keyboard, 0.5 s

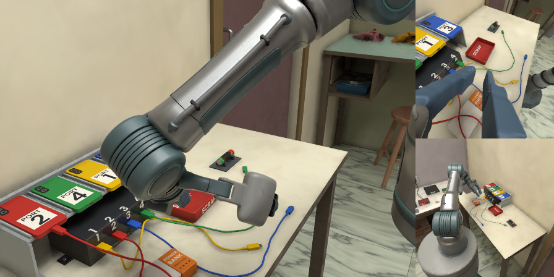R -51 386 603, 10 68 72, 96 13 -26, 20. Camera 526, 0 41 91, 100 1 0

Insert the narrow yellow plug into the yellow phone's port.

> d56 f22 w10 k5 e29 l7
